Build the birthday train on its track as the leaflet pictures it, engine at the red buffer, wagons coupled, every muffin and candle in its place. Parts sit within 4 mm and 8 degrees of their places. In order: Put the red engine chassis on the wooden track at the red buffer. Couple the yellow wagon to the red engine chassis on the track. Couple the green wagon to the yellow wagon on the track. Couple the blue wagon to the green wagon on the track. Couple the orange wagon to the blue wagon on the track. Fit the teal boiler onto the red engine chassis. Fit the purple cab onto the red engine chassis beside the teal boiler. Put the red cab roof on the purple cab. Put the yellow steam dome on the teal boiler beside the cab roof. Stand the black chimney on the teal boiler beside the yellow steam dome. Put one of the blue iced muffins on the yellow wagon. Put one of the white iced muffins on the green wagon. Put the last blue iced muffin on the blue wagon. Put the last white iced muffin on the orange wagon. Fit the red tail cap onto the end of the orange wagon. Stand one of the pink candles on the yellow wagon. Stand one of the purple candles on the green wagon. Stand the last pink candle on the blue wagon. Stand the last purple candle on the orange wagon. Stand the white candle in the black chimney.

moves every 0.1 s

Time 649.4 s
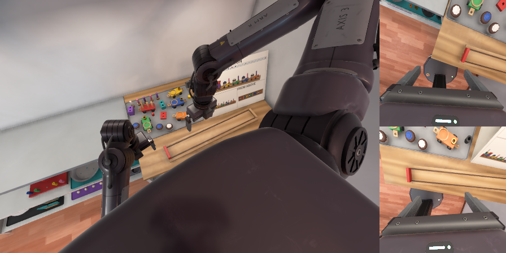C560 R509638334500600500579500562110e567523336 L448646297500600500579500562110e450624213 E462560

R500499499 L500499499
R502497499
R505495498
R511490497 L500500498
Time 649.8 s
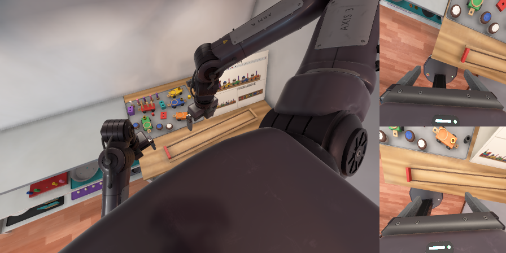C560 R510637334500600500579500561110e569523335 L448646297500600500579500562110e450624213 E462560

R517484496
R521480496
R522480496e537518481
R522480497e536528481
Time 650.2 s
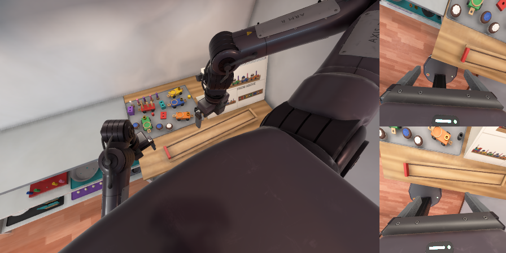C560 R519629333499600500579501562110e584527327 L448646297500600500579500562110e450624213 E462560

R520482497e530526482
R517484497e519513484
R515486497e512493484
R515486496500500499500e506475482
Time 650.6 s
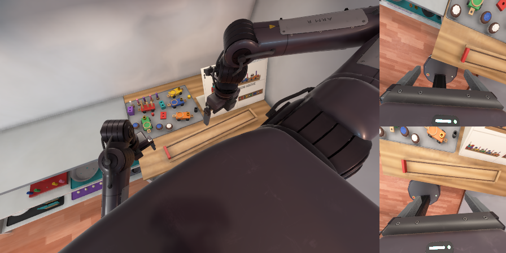C560 R525623332499600500579501562110e594533319 L448646297500600500579500562110e450624213 E462560

R516486496e504465478
R517484496e505464473
R520482497
R517484497
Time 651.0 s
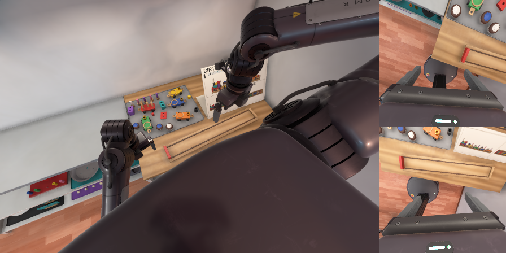C560 R534615332500600500579500562110e597518307 L448646297500600500579500562110e450624213 E462560

R511489498
R505494498
R501498499
hold
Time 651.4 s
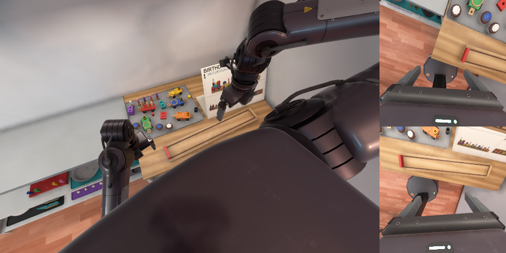C560 R536613331500600500579500562110e598515302 L448646297500600500579500562110e450624213 E462560

hold
hold
hold
R500498498
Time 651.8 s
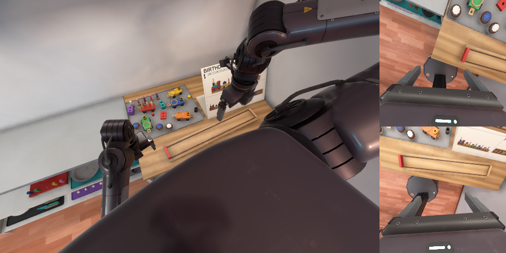C560 R536613331500600500579500562110e598515302 L448646297500600500579500562110e450624213 E462560

R500498497
hold
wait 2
L499499499
L497500500501501501500
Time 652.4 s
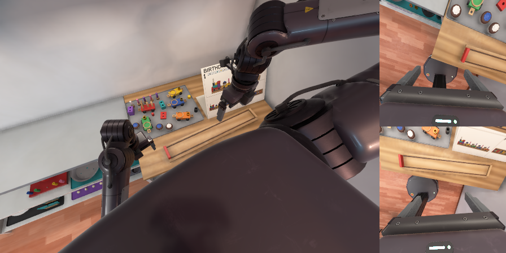C560 R536613331500600500579500562110e598515302 L448646297500600500579500562110e450624213 E462560

L493502501502504503500
L489503502503506505500
L485503503504507507500
L481503504504510509500
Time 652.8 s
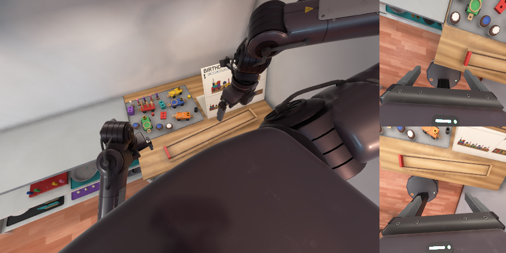C560 R536613331500600500579500562110e598515302 L443647299493600504583504555110e446625212 E462560

L477504506505513510500
L474505507505515512500
L471504507505516513500
L468503507505519514500
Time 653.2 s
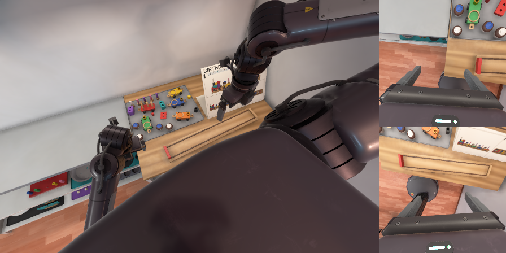C560 R536613331500600500579500562110e598515302 L434649302479597513591515539110e435624209 E462560

L467503507504521515500
L466502507503523517500
L464502505501525517500
L463502502500526517500
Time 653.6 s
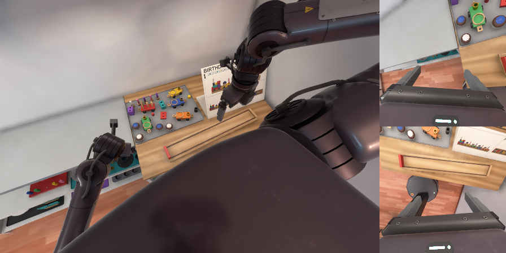C560 R536613331500600500579500562110e598515302 L417651306462588529592539504110e420619203 E462560

L463503500498527517500
L463503496496528517500
L462504491493529516500e465472479
L462505486491529515500e469470478
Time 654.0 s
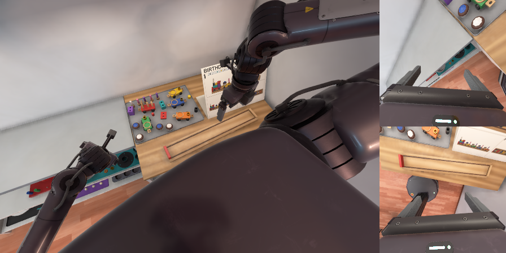C560 R536613331500600500579500562110e598514302 L400653304455579541572559464110e402607195 E462560

L461506480489528514500e470467478
L458505472487527513500e471462477
L458505465485526511500e475459475
L458505458484524509500e480457475
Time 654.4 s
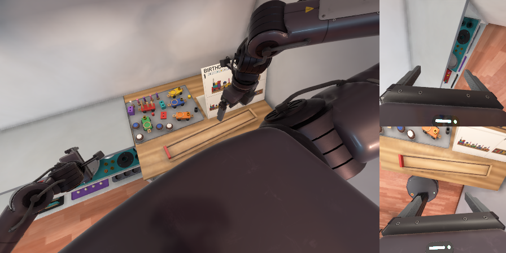C560 R536613331500600500579500562110e598514302 L382655293458579544537560428110e390590185 E462560

L457503451483522508500e484456474
L457500443482520506500e489455473
L460497438482517503500e495457473
L464494433482514500500e500459474
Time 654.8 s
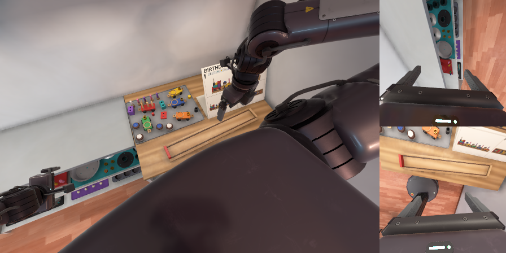C560 R536613331500600500579500562110e599514302 L366656273462585536509542410110e385570172 E462560

L468491430482512498500e503459475
L473487428484509497500
L479484428486507496500
L486482428487505494500
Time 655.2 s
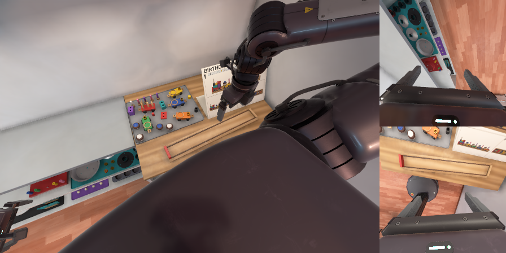C560 R536613331500600500579500562110e599515302 L352651238471594517493516402110e389552160 E462560

L491480431489503493500e517473477
L497480436490501492500
L502480441492500492500
L506481445494499492500e521480482
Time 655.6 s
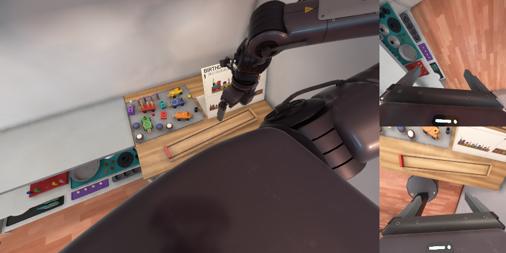C560 R536613331500600500579500562110e598515303 L350642209482598504491502400110e398540151 E462560

L509482452496499492500e521485483
L511483458498498493500e520487486
L512485464498498494500e518490488
L512487470499498494500
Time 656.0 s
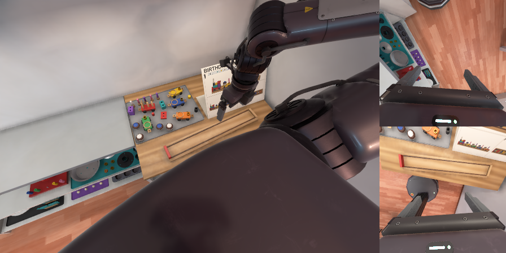C560 R536613331500600500579500562110e598515303 L354635191493600500493499400110e407534144 E462560

L511489476500498495500
L510491482500498496500
L508493487500498497500e508499495
L505495492e505500497
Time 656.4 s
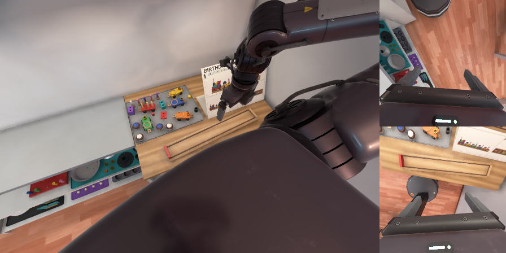C560 R536613332500600500579500562110e598515303 L358631182499600500496500400110e412531142 E462560

L503498495e502499499
hold
hold
hold
hold
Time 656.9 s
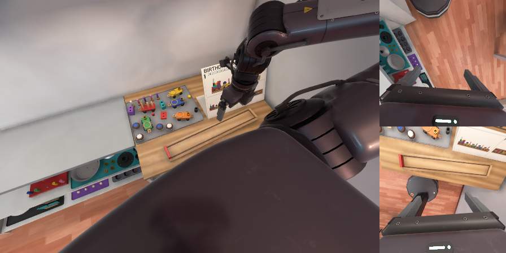C560 R536613331500600500579500562110e598515303 L358631181500600500496500400110e413531141 E462560

hold
L502499500
L502498500
L502498499
hold
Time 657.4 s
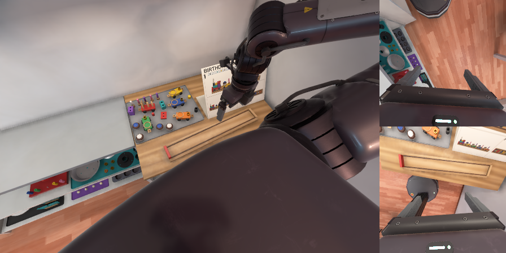C560 R536613331500600500579500562110e598515303 L359630181500600500496500400110e413531141 E462560

hold
hold
R501502499e501506501 L501502500
R501508499e501512501 L501508500e499510501
R501516500e500518501 L501516500e499517501
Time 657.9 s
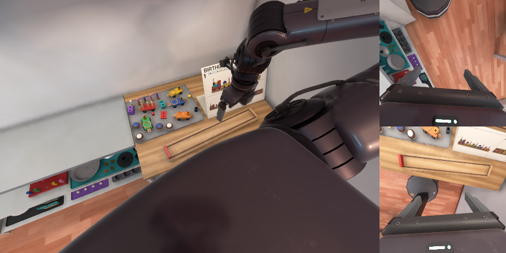C560 R536613331500600500579500562110e599515303 L359630181500600500496500400110e413531141 E462560

R501522500e500521502 L501521500e499521501
R501525500e500522503 L501524499e498522501
R502522499e500521502 L501522499e499520501
R502518499e500519500 L501517499e500519500
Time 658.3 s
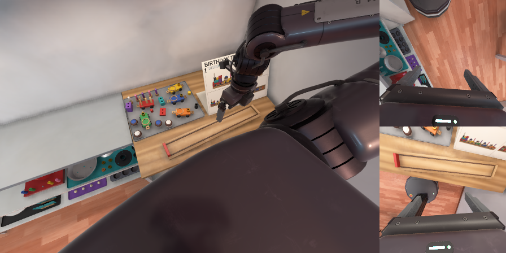C560 R536615331500600500579500562110e599517304 L359632181500600500496500400110e413532141 E462560

R501511500e500515497 L502510499e501517500
hold
hold
hold
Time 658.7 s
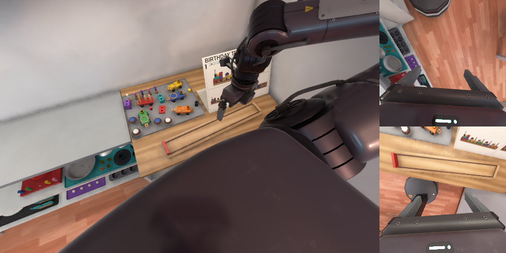C560 R536613332500600500579500562110e599515303 L359630181500600499496499400110e413531141 E462560

hold
hold
B500500498
B501498493
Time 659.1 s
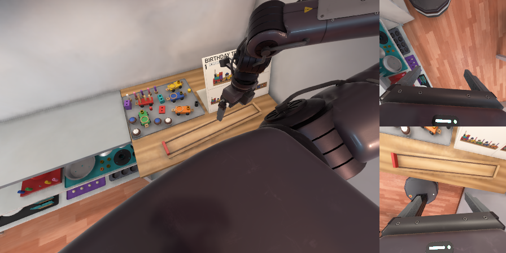C560 R536613332500600500579500562110e599515303 L359630181500600499496499400110e413531141 E462560

B501496484
R502500500 L501499501500500500500 B502494475
B503493466
B503491458
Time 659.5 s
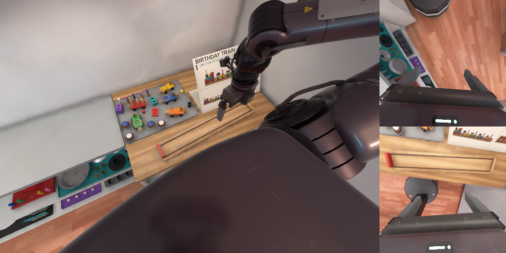C560 R536613332500600500579500562110e600515303 L359630181500600500496500400110e412531143 E462560

B503489450
B504487444
B505485438
B505484432
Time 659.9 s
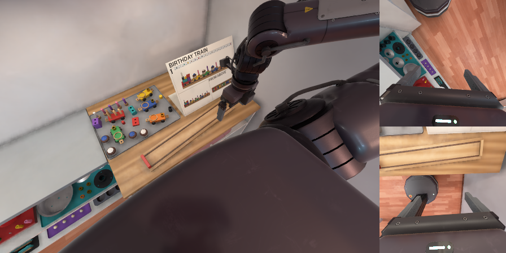C560 R536613332500600500579500562110e601515302 L359630181500600500496500400110e412531145 E462560

B504484428
B505483424
B505482422
B505481420
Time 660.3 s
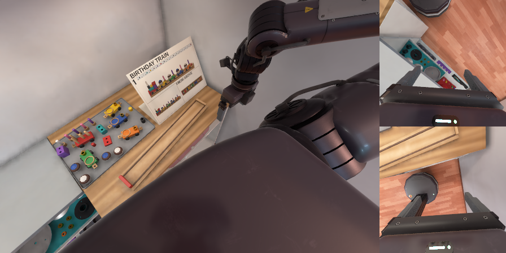C560 R536613331500600500579500562110e599515303 L359630181500600500496500400110e413531141 E462560

B505481420
B505482420
B505482421
B505483423
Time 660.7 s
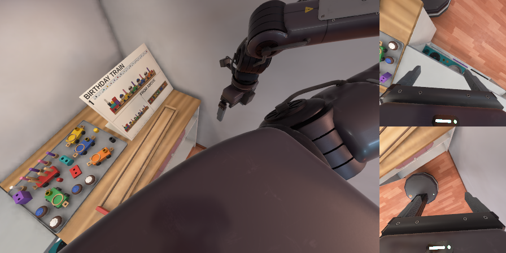C560 R536613331500600500579500562110e599515303 L359630181500600499496499400110e413531141 E462560

B505484428
B505485432
B505485437
B504487443
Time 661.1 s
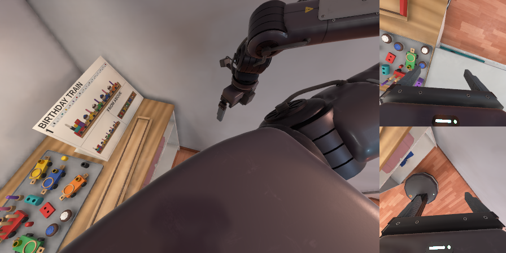C560 R536613331500600500579500562110e599515303 L359630181500600499496499400110e413531141 E462560

B503489450
B503490458
B503492466
B502494475
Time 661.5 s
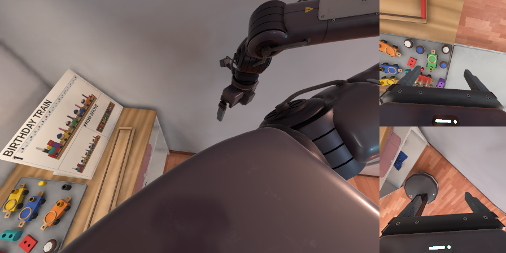C560 R536613331500600500579500562110e599515302 L359630181500600499496499400110e412531142 E462560

B501496483
B501498491
hold
hold
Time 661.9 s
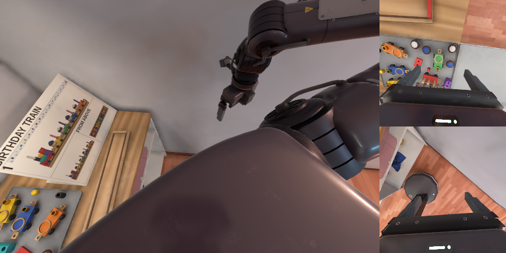C560 R536613331500600500579500562110e598515303 L359630181500600499496499400110e413531141 E462560

hold
hold
hold
E503500
E518497
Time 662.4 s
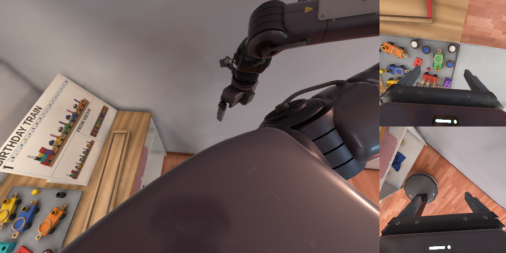C560 R536613331500600500579500562110e599515303 L359630181500600500496500400110e413531141 E462560

E544493
E576488
E606484
E631481
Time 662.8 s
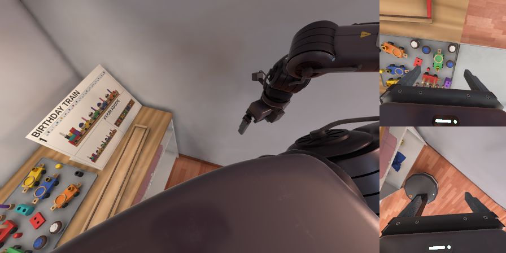C557 R562614316500600500593500538110e614516272 L349631221500600500469500405110e391532167 E478558

E647478
E653477
E650477
E638479
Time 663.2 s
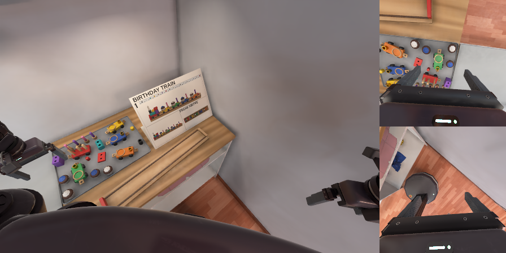C552 R599615259500600500596500474110e613518192 L372633312500600500418500443110e372533245 E515552

E617482
E588487
E554492
hold
